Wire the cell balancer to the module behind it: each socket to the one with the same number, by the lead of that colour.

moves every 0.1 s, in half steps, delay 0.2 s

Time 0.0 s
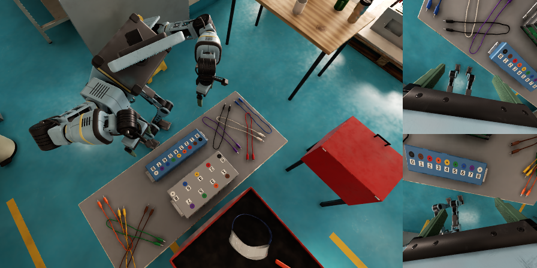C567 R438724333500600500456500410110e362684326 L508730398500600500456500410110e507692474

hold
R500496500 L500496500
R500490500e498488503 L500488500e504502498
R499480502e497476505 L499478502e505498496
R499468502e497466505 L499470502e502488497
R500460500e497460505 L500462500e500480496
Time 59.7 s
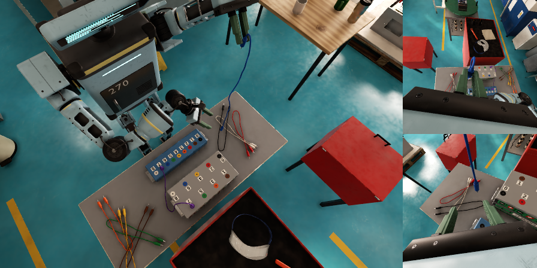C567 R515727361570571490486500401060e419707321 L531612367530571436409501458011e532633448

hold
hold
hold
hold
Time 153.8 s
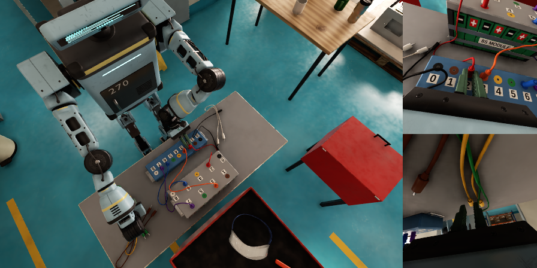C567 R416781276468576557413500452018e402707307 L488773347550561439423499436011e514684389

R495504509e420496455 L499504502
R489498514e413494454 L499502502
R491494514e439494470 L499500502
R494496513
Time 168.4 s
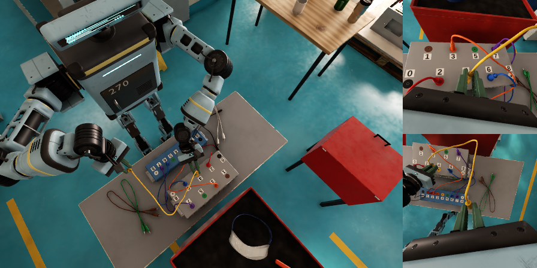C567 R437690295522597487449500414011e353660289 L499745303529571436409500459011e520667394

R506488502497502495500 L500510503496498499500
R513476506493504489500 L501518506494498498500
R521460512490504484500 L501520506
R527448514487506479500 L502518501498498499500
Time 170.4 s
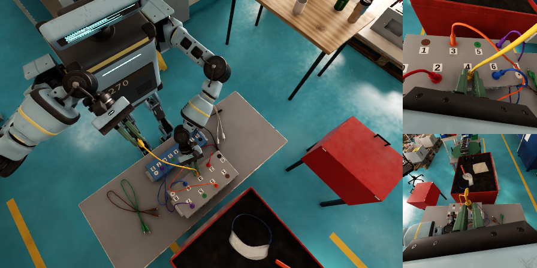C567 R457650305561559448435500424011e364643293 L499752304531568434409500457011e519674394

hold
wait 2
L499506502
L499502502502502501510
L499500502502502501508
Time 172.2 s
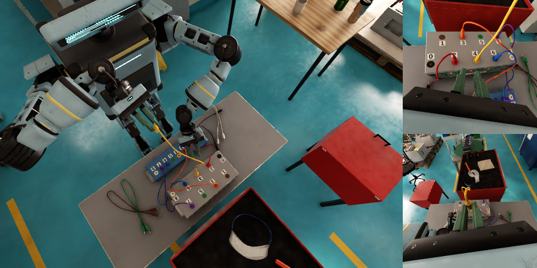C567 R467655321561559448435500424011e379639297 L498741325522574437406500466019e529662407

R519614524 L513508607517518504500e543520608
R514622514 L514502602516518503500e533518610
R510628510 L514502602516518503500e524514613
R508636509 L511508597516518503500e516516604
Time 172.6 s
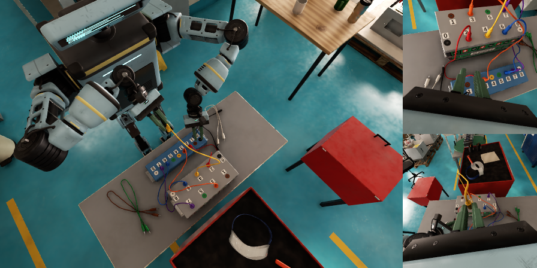C567 R473675328561559448435500424011e390645298 L501741348512582443402500480019e539661428

R510626510 L512502583514516501500e507512592
R510628510 L510504560510510500500e502516569
R508628509 L507502539507506501500e500512544
R505622509 L502500520
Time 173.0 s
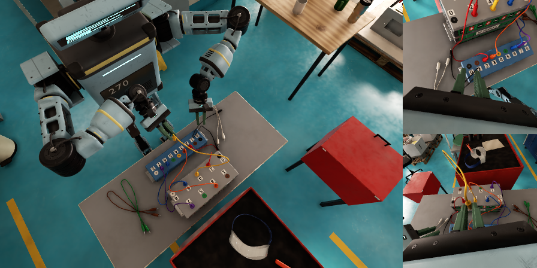C567 R475700330561559448435500424011e397660297 L503742366504587451400500492019e542664451

R501622508e516576508 L501502508503502500500
R498616509500498500500e511568512
R495612509e507566514
R492606509e507564514
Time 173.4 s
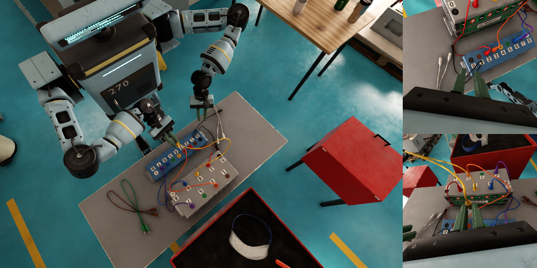C567 R476731332561560448435500424011e402677298 L504742372502589454400500495019e542666458

R495596506e504558514
R497580503e501550514
R499570502e500542513
R500560500e501534511 L500500500
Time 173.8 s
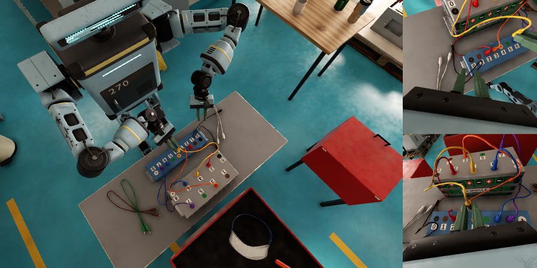C567 R475753334561560448435500424011e404691301 L504742372502589454400500495019e542666457

R500548500e501526508
R500526500
R498510499
R500502500
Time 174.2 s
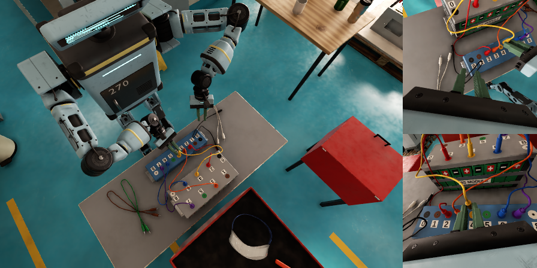C567 R475765334561560448435500424011e404698304 L504742371502589454400500495019e542666457

hold
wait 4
R499500502
hold
hold
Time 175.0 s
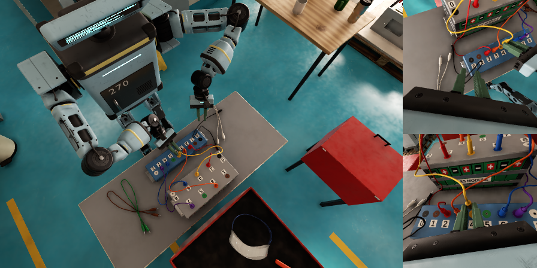C567 R475765334561560448435500424011e404699304 L504742371502589454400500495019e542666457

hold
R495504503505500504500 L503502500503492500500
R491508508508500506500 L507506501507484501503
R491510505505500507500 L512510502509474502500
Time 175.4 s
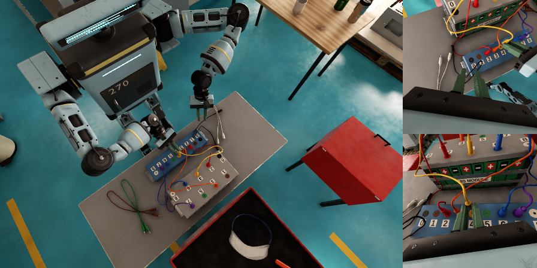C567 R475765334561560448435500424011e404699304 L504742372502589454400500495019e542666457

R496514502502500504500 L514512501512466502500
R500516500502500501500 L516516503515458504500
R500516500 L517518504518452507503
R500518500 L519518505518448510500
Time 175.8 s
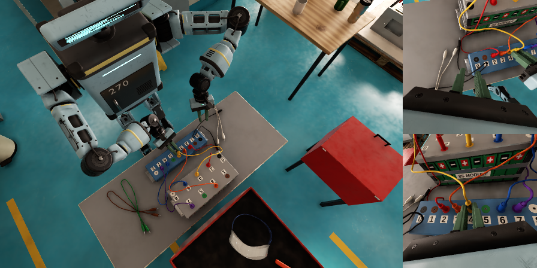C567 R474768335558564450435500424011e403700304 L507745372511592463404500473022e542666453

R499522502e503508505 L517518504518448510500e496498463
R499526502e503508505 L516518503517450511500e497498466
R499528502 L516516503514450514504e498504475
R499528502 L516518503513448516500
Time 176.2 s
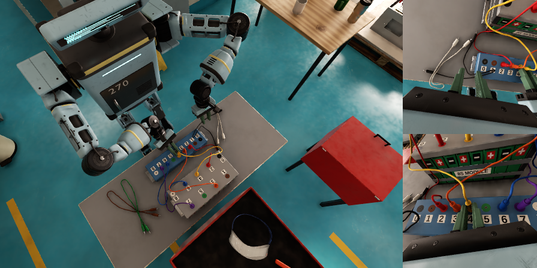C567 R474771335559564450435500424011e403702305 L510748373515596478419500442025e542667444

R497518503 L514516501513448516500
R497514503 L514516501512448517500
R497510503 L516516500509448518504
L514516499506448518500
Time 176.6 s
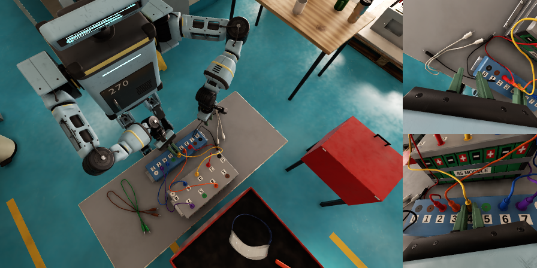C567 R474772335560562449435500424011e404703306 L513752373508600495451500413029e542668440

L511514499503450518500
L513514500502450520500
L514514499499450520504e500510518
L512516495499448520500
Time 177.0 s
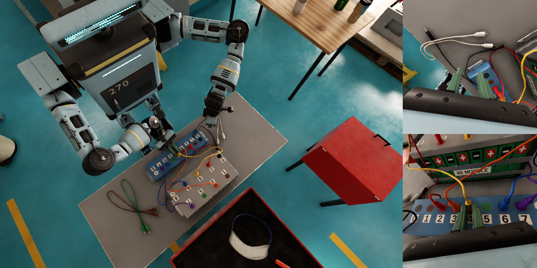C567 R474772335559563450435500424011e403703305 L516756373494600501488500401033e542672441

L512516495496448520500
L512516495495448519500
L515514494493448518504
L516514493490450518500
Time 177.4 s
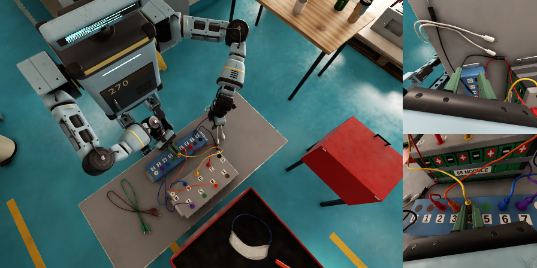C567 R474772335559563450435500424011e403703306 L519760373480598494528500404037e542675445

L515514491489450517500
L515514491487448515500
L518514491486448514504e498508534
L519514492484450513500
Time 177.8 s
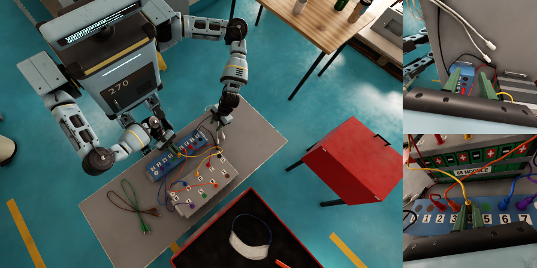C567 R474772335559563450435500424011e403703306 L522763371473594478563500422041e542680453

L519514490483450512500
L520516491484450510500
L522514492482448509503
L522514492479448506500
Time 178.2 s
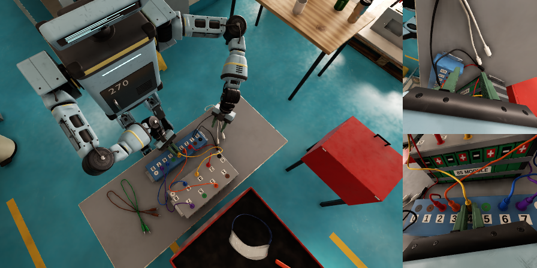C567 R474772335559563450435500424011e403703306 L526766369477587457587500451045e542682460

L522514492481448505500e488536537
L522512492482452503500e484552538
L525512495483454502504e481556536
L524510496483458499500e479552529
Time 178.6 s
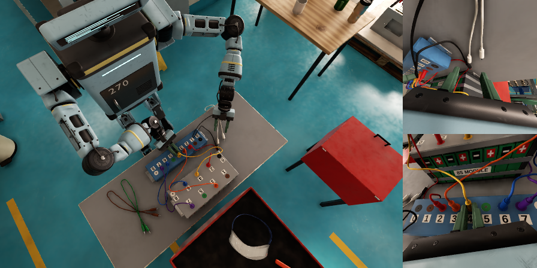C567 R474772335559563450435500424011e403703306 L530769367493579439599500488048e540687467

L521510497484462497500
L515518497490474497500
L508532499496488499500
L506528499
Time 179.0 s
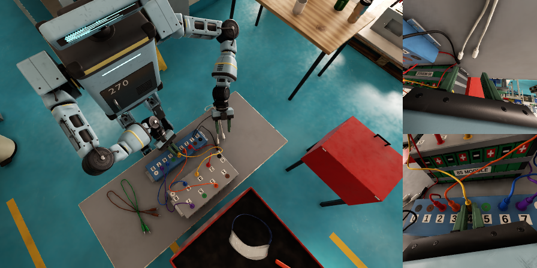C567 R474772335559563450435500424011e403702306 L534771366512571431599500517052e536698473

L500516500500498500500
hold
hold
hold
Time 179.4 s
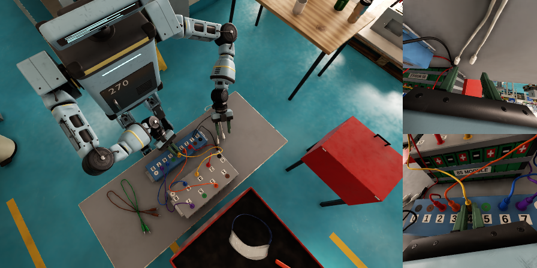C567 R474772335559563450435500424011e403702306 L535776366514571431598500520052e534702473

R499504504 L503516497500504500472
R497500503 L504530495500506500500
L503532497
L500526500e491522498
L499524502e490524500
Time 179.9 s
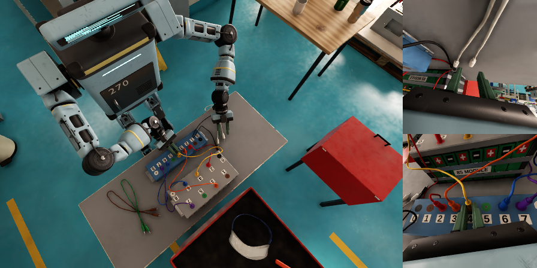C567 R474772335559564450435500424011e403702305 L536779365513571430598500519028e534704472

R500498503502500501510 L499522502500500500476e493520499
R500498503502500501508 L500514500e496512499
Le497504500
R500500500
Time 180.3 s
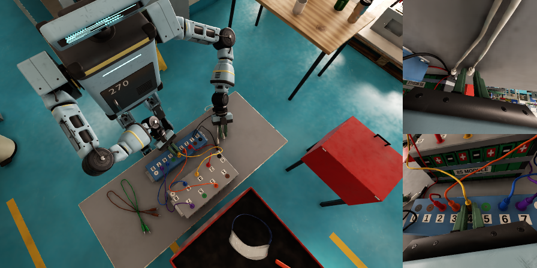C567 R474772335558564451435500424015e403702305 L536784365513571430598500518012e532708472

R499500502 L499502502
R493490505 L499486502
R491476508 L500462500e503488513
R490466512 L500432497
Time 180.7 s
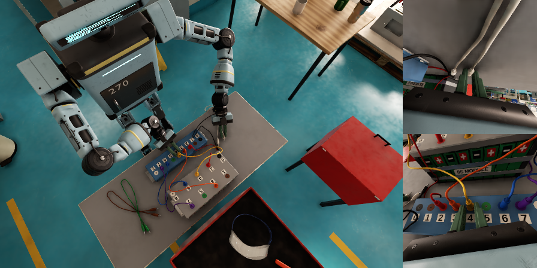C567 R473772336558565451435500424019e403702305 L536784365513570430598500518011e532708472

R490462515500498500503e504478495 L497416500
R496456517500496500500e508472496 L500398500500502500500
R502454520499494502504e510472498 L500392500504506501500
R521460525500490503500e516474500 L496402502512516502500
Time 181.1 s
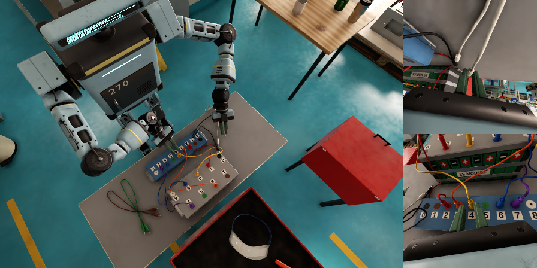C567 R472766338558565451435501424020e403699304 L536774365513570430598500518011e533703475

R542462524502486501505e523470503 L492412504516528503500
R552464525503482503500e525468505 L491428505522540502500
R552462525500482503505e523466506 L488438505526546500500
R554460526500482503500e524466509 L488440505525550498500
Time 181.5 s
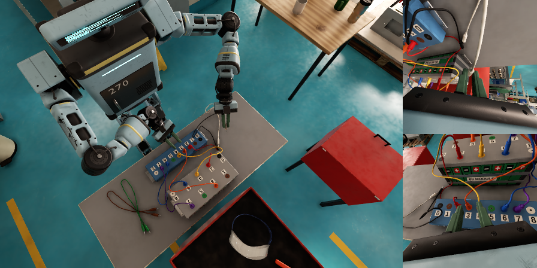C567 R476756343562565456442500419031e407693304 L535749366505575434600499507011e537690477

R554460526500482503505e522468511 L488440508527550496500
R552462525503482503500e521468509 L490444510526550493500
R554462526503482503505e522466511 L492442509526550490500
R552462528500482503500 L495442509523548488500
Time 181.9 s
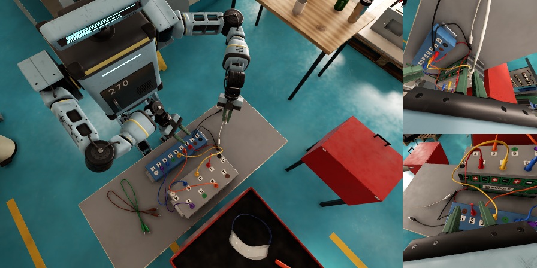C567 R487747349566567465453500412041e412686306 L533736368486586452596499471011e539684472

R552460528500482503505 L496440507521548487500
R554460526502480501500 L498440509521550484500
R551462524502482501504e519468515 L498442509521548481500
R546466523500484503500 L499440507519548480500
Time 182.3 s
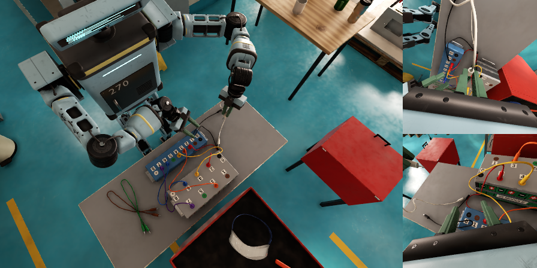C567 R499738354568568475466500406051e417679309 L531723370480595474578499438011e542679461

R541470523500486503503 L502440507516548477500
R534474518502488501500 L502440507513548477500
R530478514502488501500 L501438506512548476500e497456469
R522482511500490500500 L503438503509548474500e495438481
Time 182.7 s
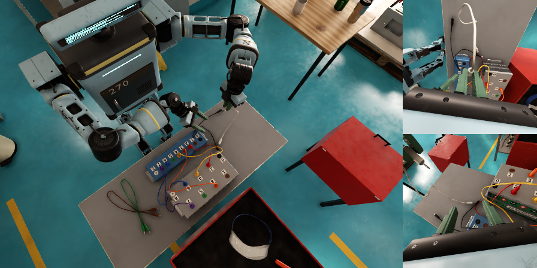C567 R510731360570570484478500402058e421673313 L532709371490599494550500414011e543673450

R516486508500494500500 L503438503506548474500e491426492
R509494505 L503438503503548474500e487424500
R505494504500498500500 L503436500500548474500e488436505
L501440498500548474500e488448508
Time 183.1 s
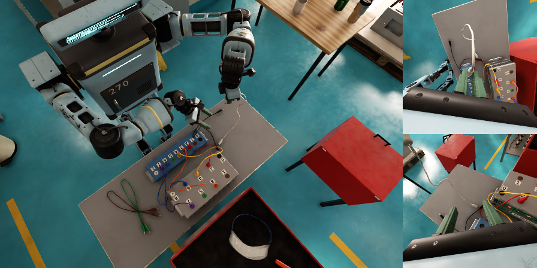C567 R515727362570570489485500401058e423671315 L532696372508600501515500401011e542660446

L503438497498548475500e489456514
L503432497493550474500e491468521
L503438497492548475500e494480523
L501436496489548475500
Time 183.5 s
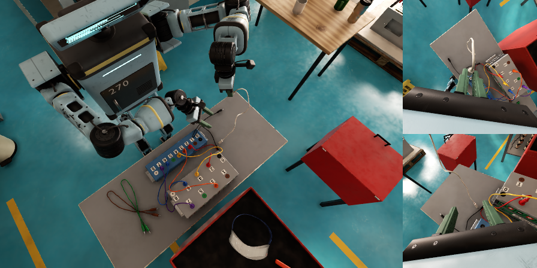C567 R516726362571570490486500401058e424670315 L533682372527596494479500402011e539648448

L499434494486548476500
R500502500 L498436493485548477500
L496434492482548480500
L496432492481548482500
